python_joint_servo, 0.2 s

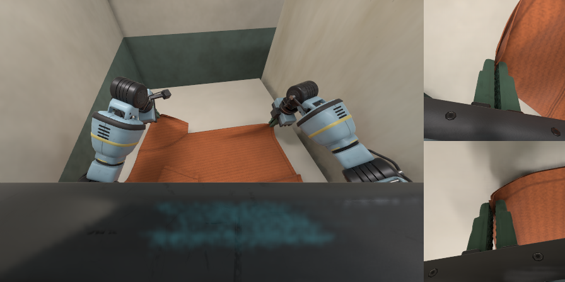R joints 53 33 -36 84 -133 91 -74, 555 -283 210, 23 9 -97, -96 -16 -24, 6. L joints 42 16 -18 105 15 -105 -59, 538 234 282, 48 3 -88, -86 -16 -47, 3. Torso joints 512. Base. Head 0 54. Camera 94 0 714, 58 0 -81, 0 -100 0
right.servo_j([0.917, 0.573, -0.622, 1.470, -2.317, 1.590, -1.285])
right.gripper.move(0.006)
left.servo_j([0.731, 0.274, -0.313, 1.841, 0.268, -1.828, -1.035])
left.gripper.move(0.003)
torso.move(0.512)
base.move(0.000, 0.000, 0.000)
head.move(-0.001, 0.950)

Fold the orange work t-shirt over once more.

right.servo_j([0.917, 0.572, -0.623, 1.466, -2.317, 1.590, -1.287])
right.gripper.move(0.007)
left.servo_j([0.731, 0.274, -0.313, 1.840, 0.269, -1.828, -1.035])
left.gripper.move(0.001)
head.move(0.001, 0.950)
